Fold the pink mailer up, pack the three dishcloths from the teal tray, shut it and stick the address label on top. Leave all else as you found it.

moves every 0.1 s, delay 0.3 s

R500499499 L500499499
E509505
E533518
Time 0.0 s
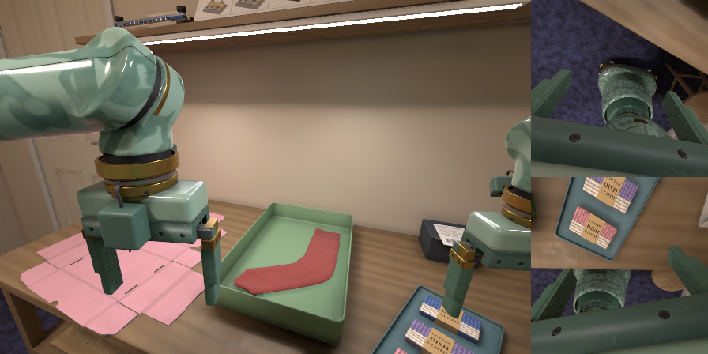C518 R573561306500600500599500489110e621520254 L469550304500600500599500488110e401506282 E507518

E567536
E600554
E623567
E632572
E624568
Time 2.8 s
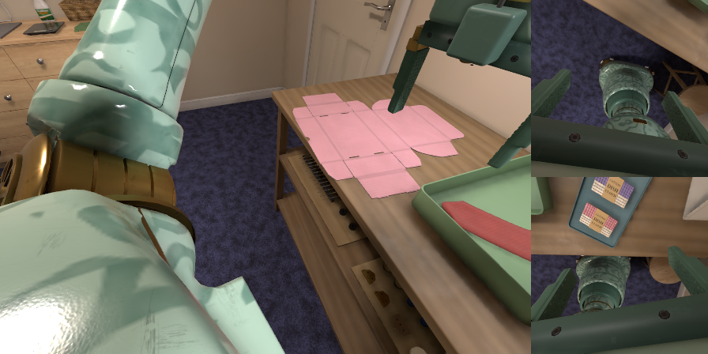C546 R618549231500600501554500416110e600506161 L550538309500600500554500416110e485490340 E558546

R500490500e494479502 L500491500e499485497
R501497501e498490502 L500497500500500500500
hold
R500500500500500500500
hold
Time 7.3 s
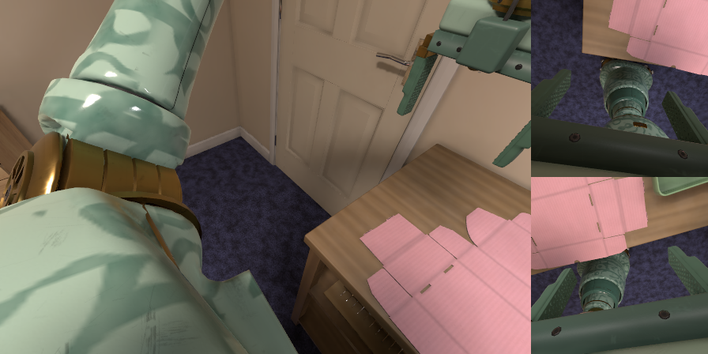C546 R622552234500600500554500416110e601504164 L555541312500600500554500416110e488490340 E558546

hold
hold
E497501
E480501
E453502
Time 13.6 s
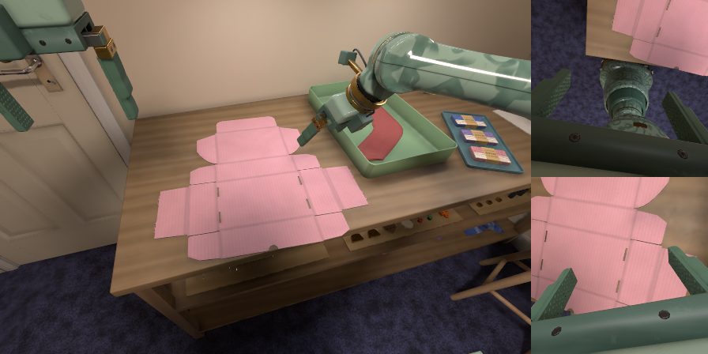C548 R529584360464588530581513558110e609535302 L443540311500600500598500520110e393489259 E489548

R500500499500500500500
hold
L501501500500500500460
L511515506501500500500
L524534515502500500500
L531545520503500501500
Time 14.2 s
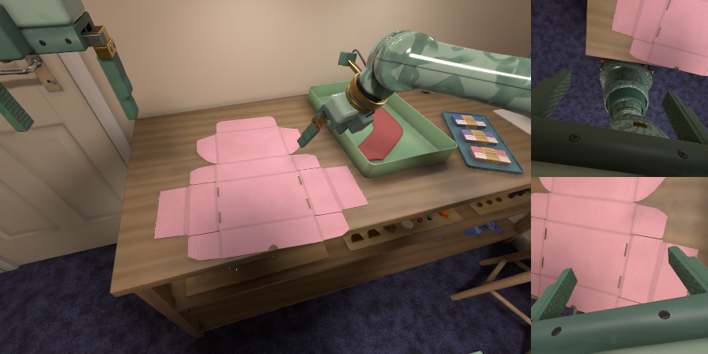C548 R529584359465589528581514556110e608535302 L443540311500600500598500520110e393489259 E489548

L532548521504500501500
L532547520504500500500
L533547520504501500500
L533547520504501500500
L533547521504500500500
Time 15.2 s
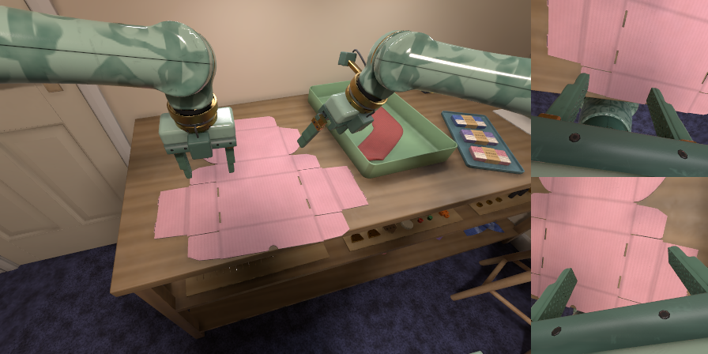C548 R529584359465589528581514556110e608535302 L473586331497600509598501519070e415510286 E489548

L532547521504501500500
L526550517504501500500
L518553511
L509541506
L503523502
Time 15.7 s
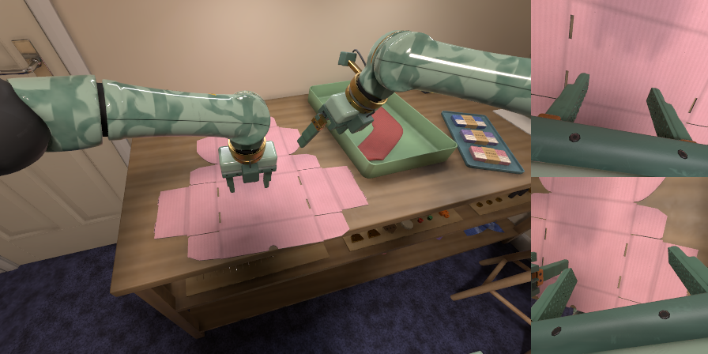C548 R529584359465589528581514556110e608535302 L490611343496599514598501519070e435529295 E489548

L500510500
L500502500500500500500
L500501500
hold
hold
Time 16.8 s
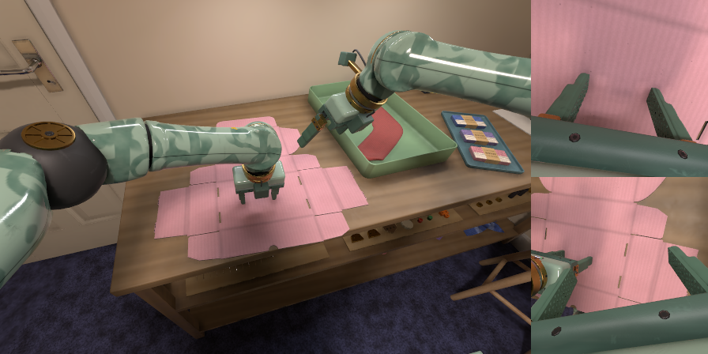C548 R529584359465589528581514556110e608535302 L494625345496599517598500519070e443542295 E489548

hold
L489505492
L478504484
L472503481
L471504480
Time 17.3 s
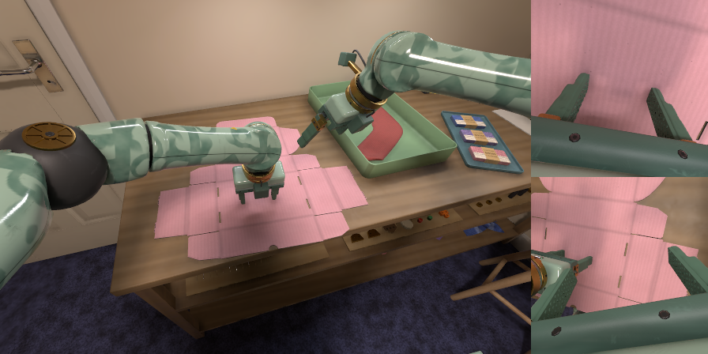C548 R529584359465589528581514556110e608535302 L493625345496598517598500519070e443542295 E489548

L473504481
L473504480
L473504480
L474504481
L483504487
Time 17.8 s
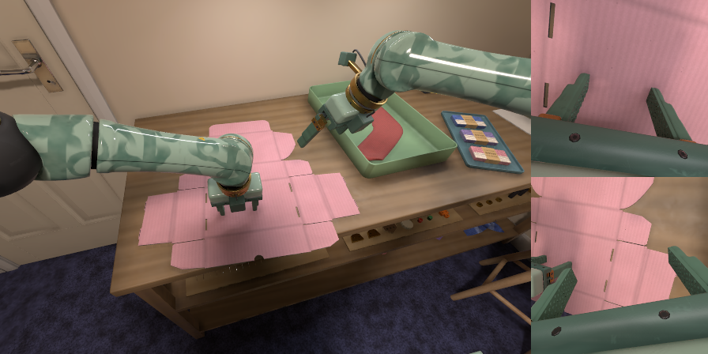C548 R529584359465589528581514556110e608535302 L480625335496598518598500518069e428537294 E489548

hold
hold
hold
L489504491500498500500
L480504484e482494494
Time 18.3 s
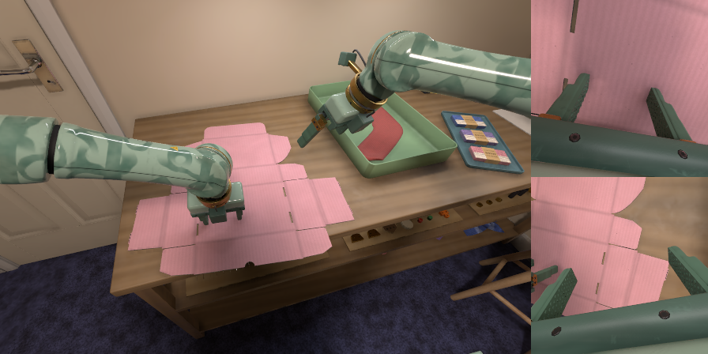C548 R529584359465589528581514556110e608535302 L472625329497598517598500518069e418534292 E489548

L476504481500498500500
L477504482499497500500
L485504489
hold
L498504497
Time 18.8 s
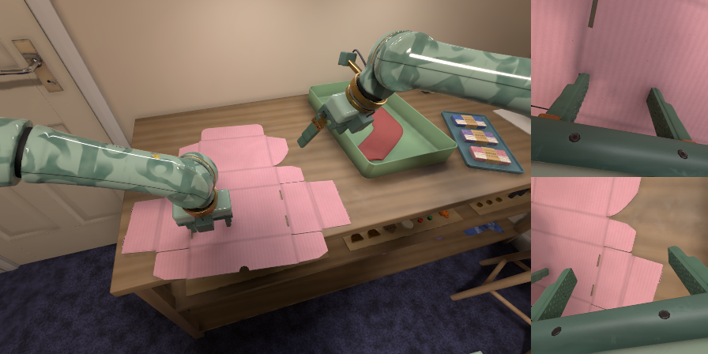C548 R529584359465589528581514556110e609535302 L465624324496598518598500521069e412532290 E489548

hold
L497504497
L491504496500499500500
L484504495500498500500
L479504494499497500500
L480504494499497500500
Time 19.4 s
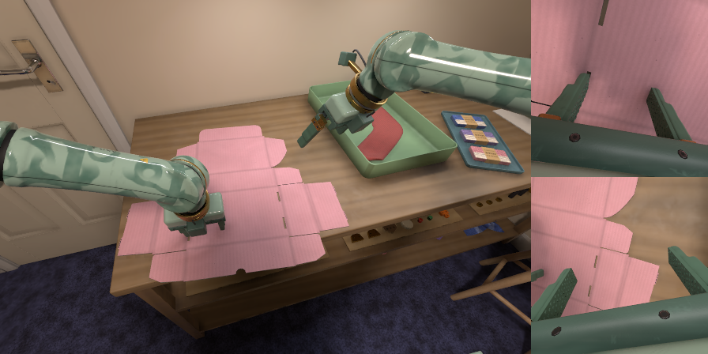C548 R529584359465589528581514556110e608535302 L463625322496598517598500522069e409531288 E489548

L486504496
hold
hold
hold
R477511502499492499460 L502485491500501499460
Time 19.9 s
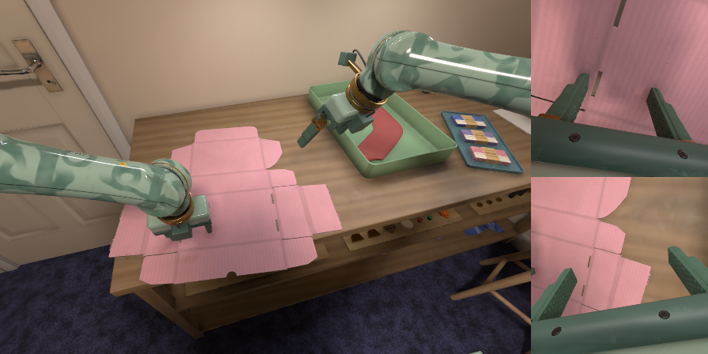C548 R529584359465589528581514556110e608535302 L455625319495598517597500526069e403531285 E489548

R455522503498484497460 L506469480501502498460
R445526503497480496460 L514472468502503496460
R447526502497480497460 L522486457503505494470
R447526503497480498460 L526493453503506493500
R446527503498480497460 L525498453502506493500
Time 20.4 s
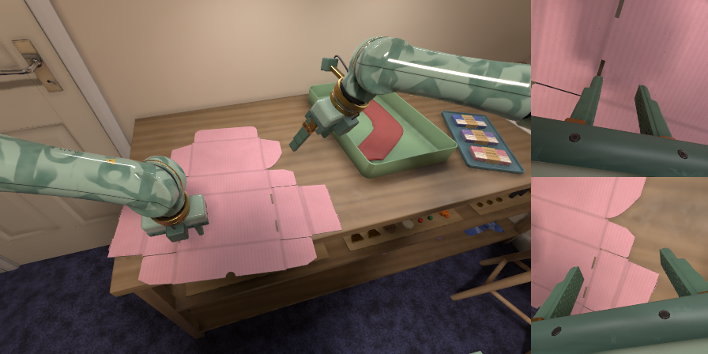C548 R520588359464590522575514565077e601537307 L456618315497598518597498524029e400526283 E489548

R446527503498480497500 L519512457502505494500
R448528502498481497500 L514523464501503496500
R459536502499486498500 L508518480500502498500
R473543501499490499500 L503507493500501499500
R487536501
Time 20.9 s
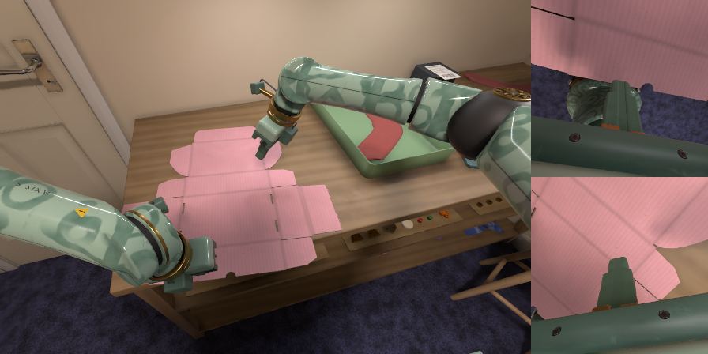C548 R492603361464593503546515587000e571546318 L468616292510597523598486515000e399528283 E489548

R495522500
R500513500501500500500
R501510500
R500508500
R499506499
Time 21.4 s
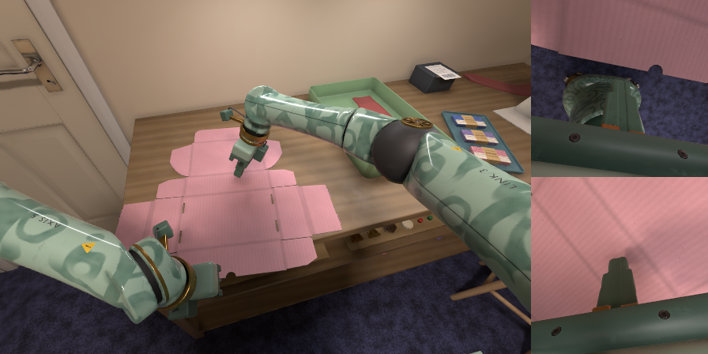C548 R479620361466594495532517593000e550556316 L471621287512597523598484513000e401534284 E489548

R500503499
hold
hold
R500504499 L502514506505499501500
R500506499 L504529513510498501500e504542499
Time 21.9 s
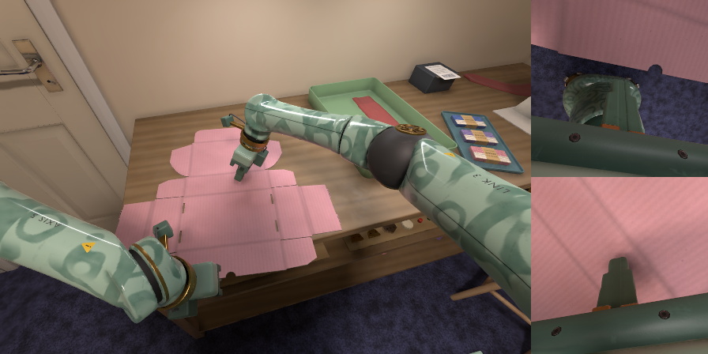C548 R479623362466594496532516593000e549557315 L470621287512597523598484513000e400534284 E489548

L505535516511498501500e500557493
Re499500500 L504531515511498501500e499556487
L503510511508499501500e496533489
L501488507e495505495
L499477504
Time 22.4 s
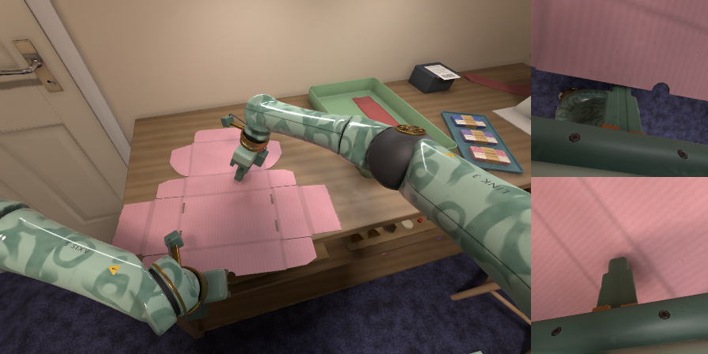C548 R479623362466594496532516593000e549558315 L472632292510593535598484514000e401548283 E489548

L499474504501500500500
L500473505
L500471507501499500500
L499461513502499500500
L498451519
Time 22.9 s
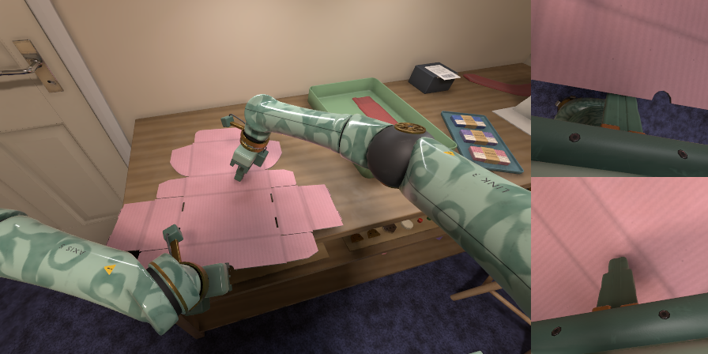C548 R479624362466594496532516593000e549557316 L472625295509591539598484513000e399552281 E489548

L497446526502500500500
L496447531
L496451537502500501500
R500506499 L495455542
L495459546502500500500
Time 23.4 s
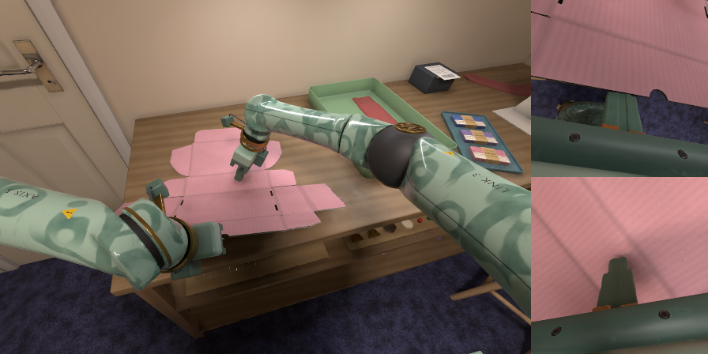C548 R479624362466594496532516593000e549557316 L471602304509590542598484513000e397536282 E489548

L495466546
L496480530
L498493511
hold
L500499501501499500500
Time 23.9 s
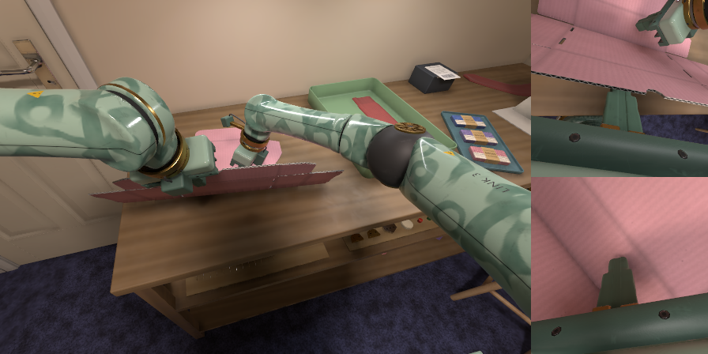C548 R479624362466594496532516593000e549557316 L468581326508590544598485513000e396522280 E489548

L500500501
hold
hold
hold
L502512482
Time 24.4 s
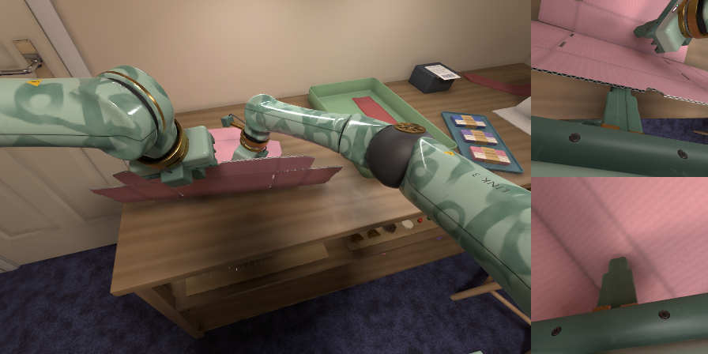C548 R479624362466594496532516593000e549557316 L468580327508589544598484514000e396521280 E489548

L504524465499500500500
L504531460
L505535462498501500500
L504539466
R500503499 L503542470498500500500
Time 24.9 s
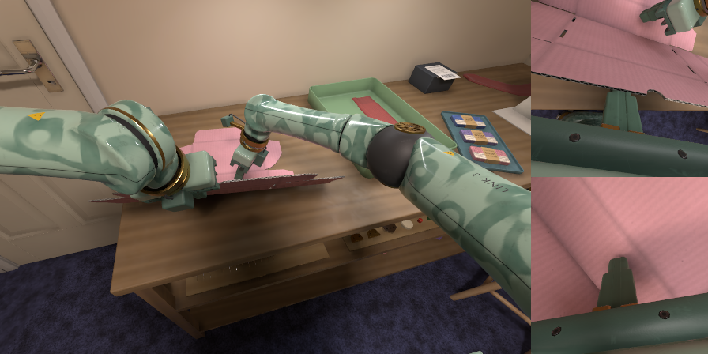C548 R479624362466594496532516593000e549557316 L469587317508589544598484514000e395523280 E489548

R501486497499503500500 L503545474
R502468493497507500500 L503543479499500500500
R506468486493516501500 L503530485
R509480479489524501500 L501515492
R510490476487528502500e531490502 L500509496
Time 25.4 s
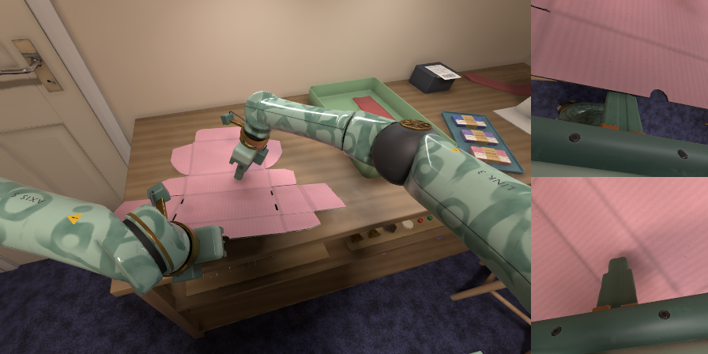C548 R479619361466594496535517592000e551556316 L472609300508590542598484514000e398536282 E489548

R510495475487529502500 L500507498
R511496475487529501500 L500507498
R511496474487529501500 L500508497501500500500
R511497474487529502500 L500508497
R510502476487528502500 L500508498e503504500
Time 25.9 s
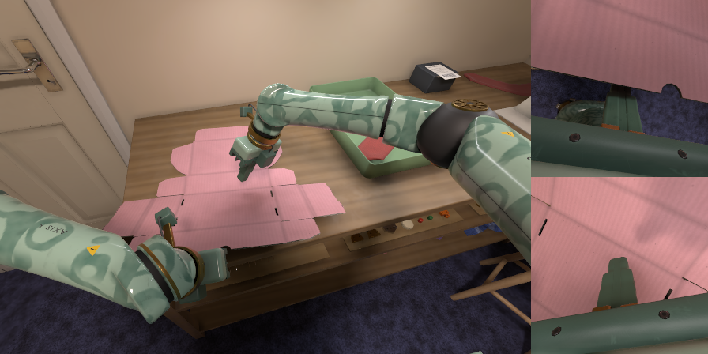C548 R484611350462592494571533563000e566549318 L472616297509591541598484514000e399544282 E489548

R508517481489521501500 L501508498
R505530486493514500500 L501508498501500500500
R503528493497507500500 L500508498502500500500
R502519497 L500507498
R501512499 L500507498502500500500
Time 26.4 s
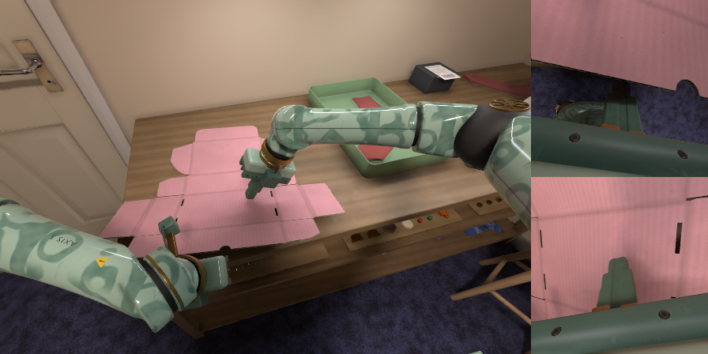C548 R488616338457590494589543517000e577548316 L472621296509590542598484514000e400548282 E489548

R501512499 L500507499
L500504500501499500500
hold
R501505499
hold
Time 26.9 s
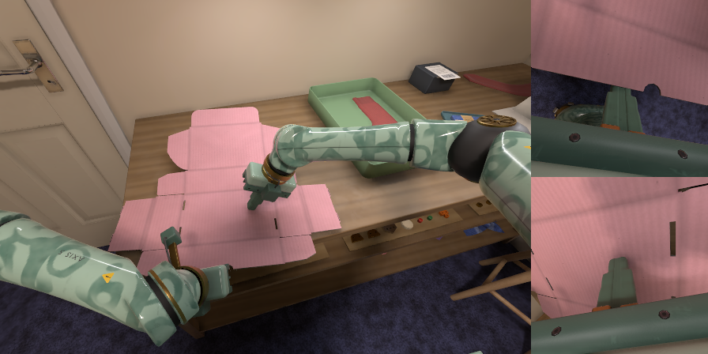C548 R489623337456590495589544512000e578553315 L472626295508589545598484513000e400553281 E489548

L500497503
R501506499 L497486511501502500500
L495475520501503499500
R501507498 L496471527500502497500
L497474530497501495500e487472495
L497482533494501494500
L496491535491502494500
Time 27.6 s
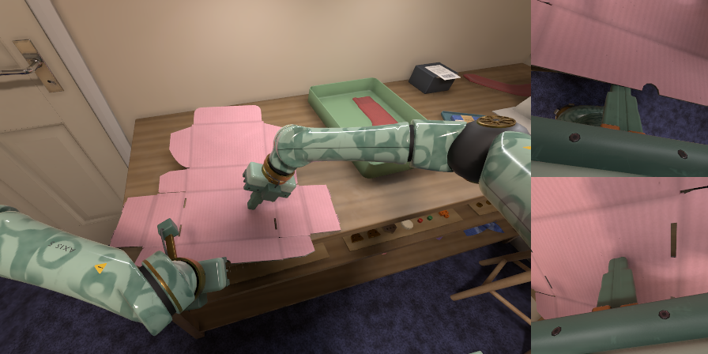C548 R489623338456590495589544512000e578554315 L471621298510589545598484512000e398548281 E489548

L496500536490503496500
L497507535491503497500
L498512525494501498500
L499515515
L499517509
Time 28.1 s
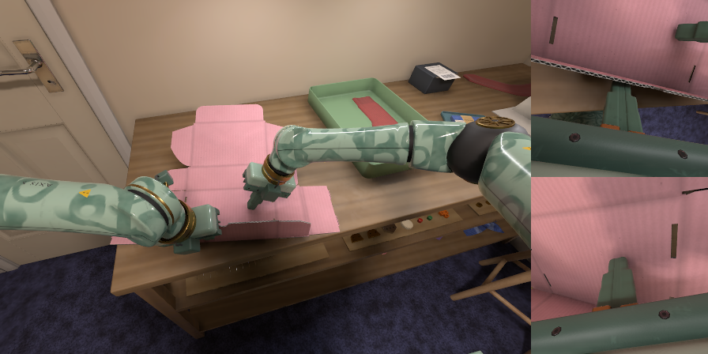C548 R489624338456590496589544512000e578554315 L469614315519593532597477511000e393539279 E489548

L499519507
L498521506
L498521505
L498520503
L499519503
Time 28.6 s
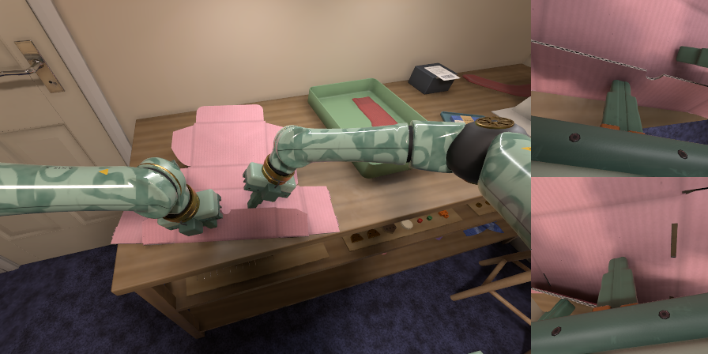C548 R489624339456590496589544513000e577554316 L469619323521594528596475511000e395542281 E489548

hold
hold
hold
hold
L499514500
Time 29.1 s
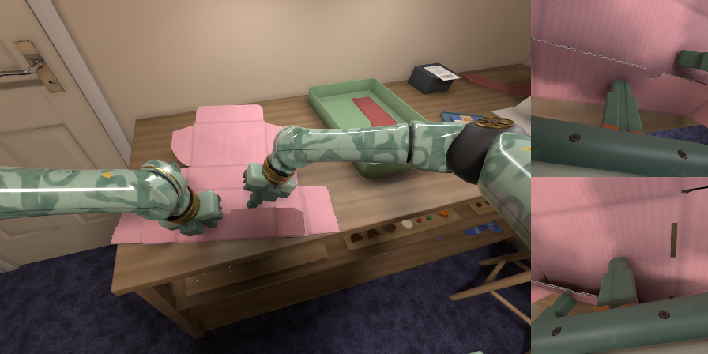C548 R489624339456590496589544513000e577554316 L468620324521593529596475510000e395543281 E489548

L499509498
L500496492
L501482484499500501500
R501506498499500499500 L502477475503499501500
L503480469508498502500
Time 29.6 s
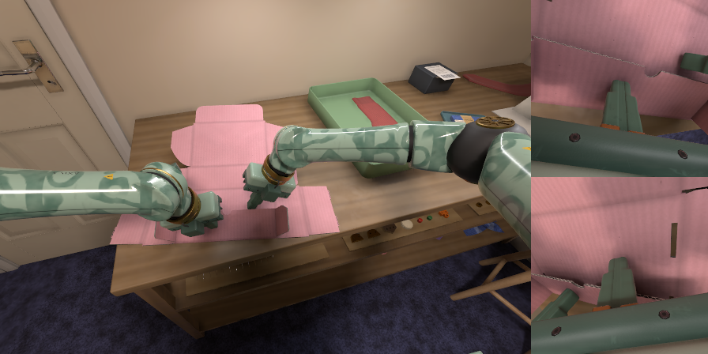C548 R489624338456590495589544513000e577554315 L468622324521593529596475511000e396544280 E489548

L502485467509498504500
L501486467507498506500e504489504
L498480470503499507500e507479506
L495474476499500507500e505473504
L495481485e502478501
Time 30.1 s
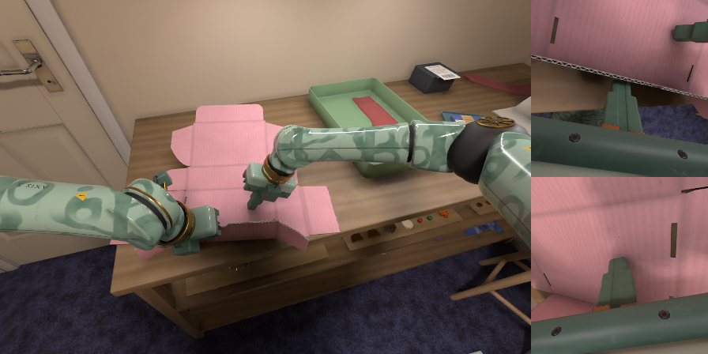C548 R489624338456590495589544512000e577554315 L469612311517591538597478511000e393539278 E489548

L498493494
hold
hold
L495497523495502493500
L490493546491505485500
